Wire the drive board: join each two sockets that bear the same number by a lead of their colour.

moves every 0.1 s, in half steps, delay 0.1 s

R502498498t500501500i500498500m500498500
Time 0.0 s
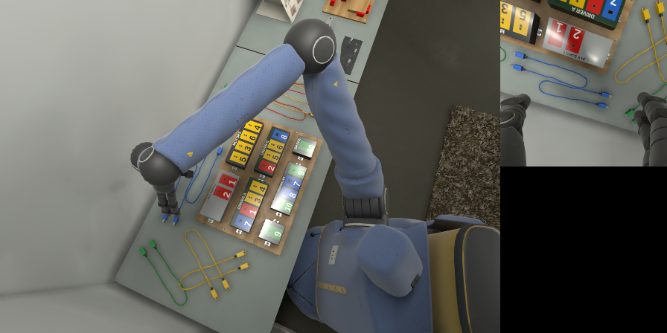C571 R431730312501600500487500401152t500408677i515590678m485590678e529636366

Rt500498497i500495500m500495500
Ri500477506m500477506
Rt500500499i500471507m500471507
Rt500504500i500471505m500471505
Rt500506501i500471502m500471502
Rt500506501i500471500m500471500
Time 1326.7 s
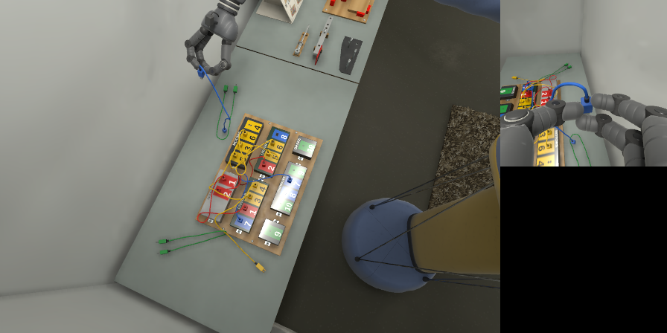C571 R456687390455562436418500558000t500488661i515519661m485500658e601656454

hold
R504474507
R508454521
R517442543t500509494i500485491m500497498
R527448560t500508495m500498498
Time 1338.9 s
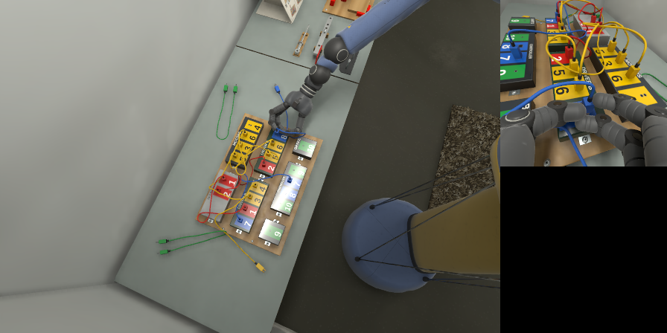C571 R517770378446561442424494564000t500492658i515521664m485499657e652668470

hold
hold
R502506498
R502508498
R504510497
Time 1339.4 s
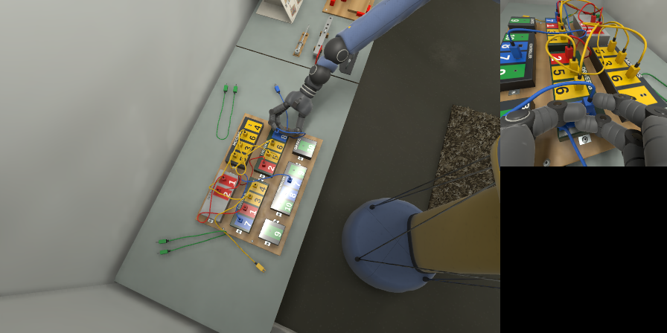C571 R517771378446561442424494564000t500492658i515521664m485499657e653668470

hold
hold
R504512497
R504514497
R503514495
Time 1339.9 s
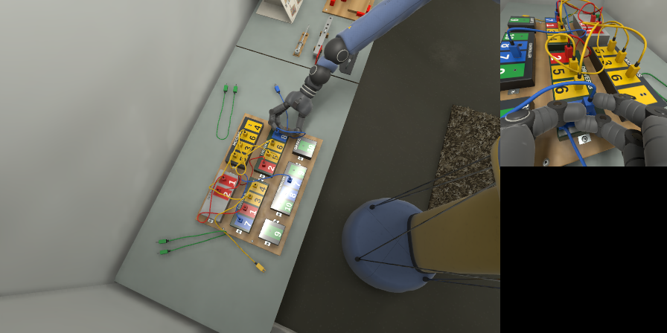C571 R517771378446560442424494565000t500492658i515521664m485499657e653669470

hold
hold
R503516495
R503518495
hold
hold
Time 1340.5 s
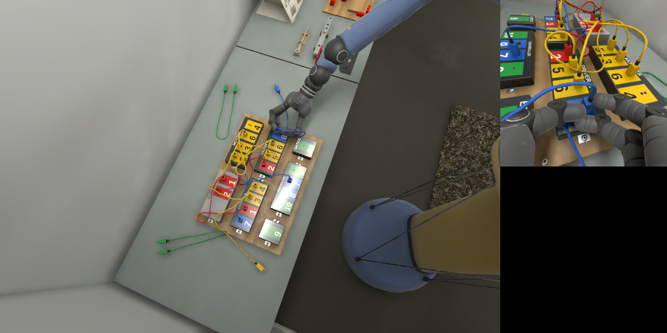C571 R518772378446560442424493564000t500491657i515521663m485499657e653669470

hold
R501508496
R501506496
R501504496
R501502496
R501500496
R501498496
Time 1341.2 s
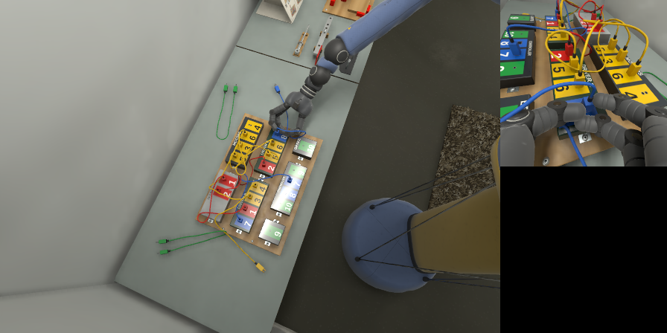C571 R518772378446561442424493564000t500491658i515521663m485499657e653669470

R501496494
hold
R501494496
hold
hold
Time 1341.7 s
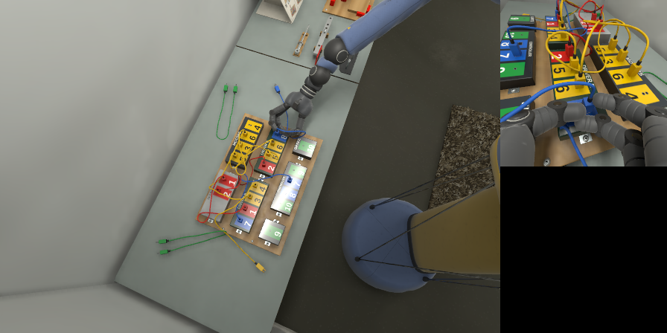C571 R518772378446561442424494564000t500491658i515521664m485499657e653669470

R502498498504502501500
R503498495506504501500
R504500497509504502500t500516489i500478487m500492495
R504502497509504502500t500514491i500480489m500493496
R504502497509504502500t500511493i500482490m500496498e498496502
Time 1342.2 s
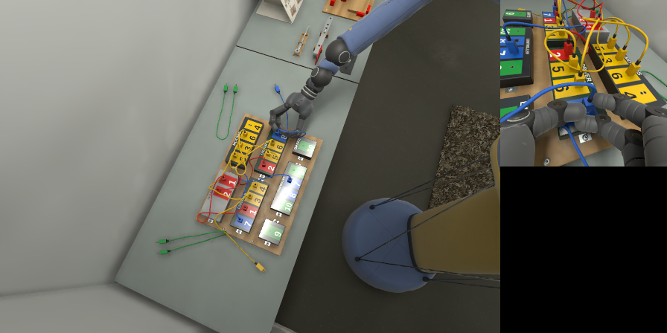C571 R518772378444563446425490566000t500492658i515521664m485499657e653669470

R504504497509504502500t500513492i500481490m500494497
Rt500514490i500479488m500493495
Rt500516489i500478487m500491494
Rt500517488i500477487
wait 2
R504504497
R504506497
R504508497502500500500
R504510499
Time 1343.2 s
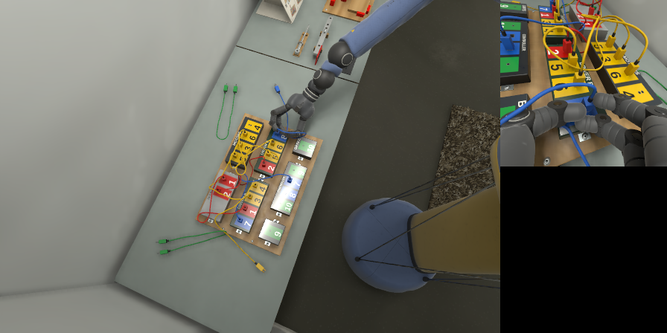C571 R518772378442564450427486567000t500492658i515521664m485499657e653668470

R504512499
hold
hold
R504516499
hold
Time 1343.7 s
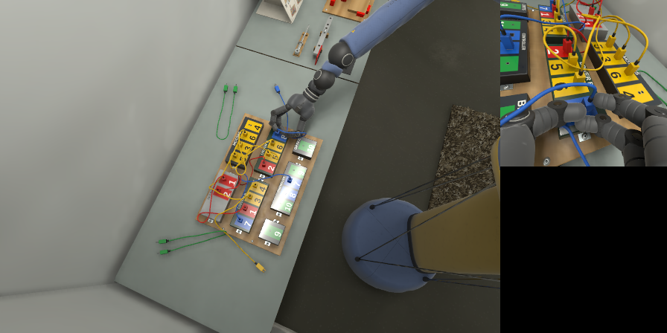C571 R518772378441564450427485567000t500492657i515521664m485499657e653668470

R504518499
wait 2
R504514499
R504512499
R504510499
R504506499
R504504499
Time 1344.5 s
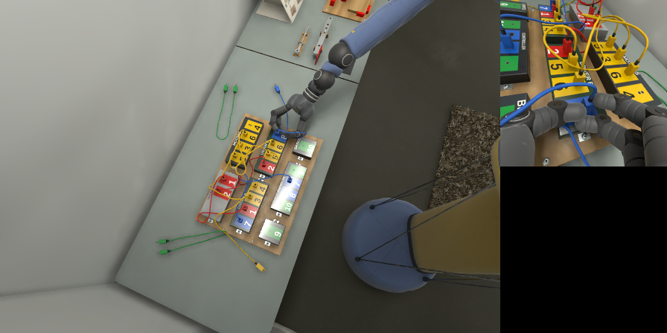C571 R518772378441564450427485567000t500492657i515521664m485499656e653668470

R502502500
R502500500
R504498497
R502496498
R502494498
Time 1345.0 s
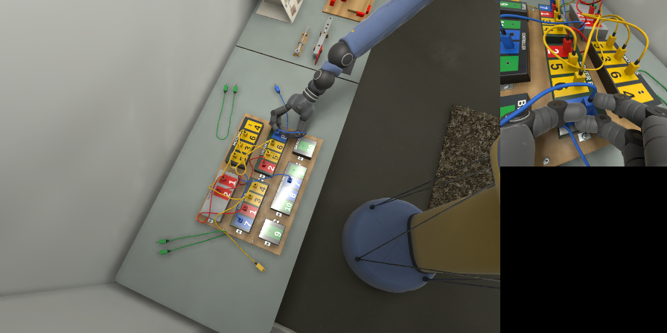C571 R518772378442565450427485567000t500492657i515521664m485499656e653668470

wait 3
R502498498
hold
hold
Rt500515489i500478487m500492495
Rt500512492i500481489m500495497
Rt500509495i500484492m500497499
Rt500507496i500485493m500499500
R504500497t500508495i500485492m500497499
Rt500510494i500483491m500496498
Rt500512492i500481490m500494497
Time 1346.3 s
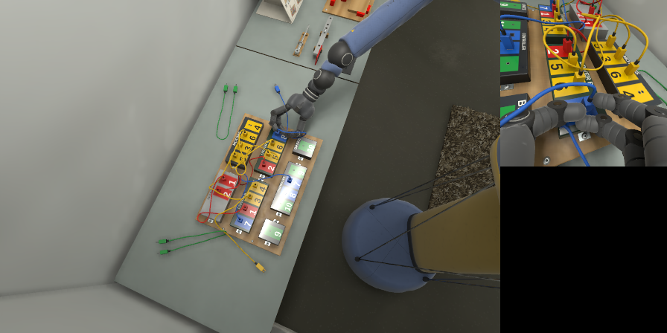C571 R518772378442565450427486567000t500492658i515521664m485500657e653668470

hold
Rt500506495i500486492m500501499
Rt500493499i500496495m500514502
Rt500484502i500502496m500521503
Rt500482503i500504496m500522503
Rt500488502i500504498
Rt500495500i500503499m500507501
R502496498t500499499i500501500
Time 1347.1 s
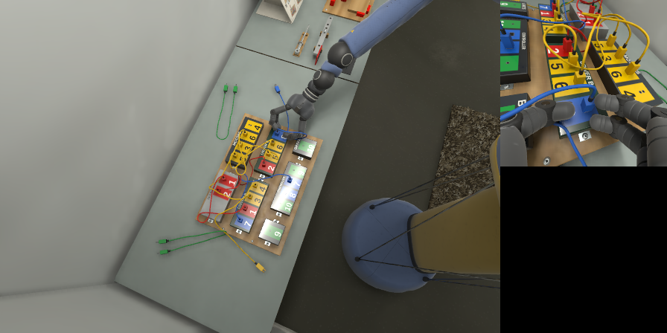C571 R518772378442565450427486567025t500475660i515524660m485521660e653668470

hold
hold
Ri500499501
hold
Ri500499500
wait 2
R504490509
R508482521
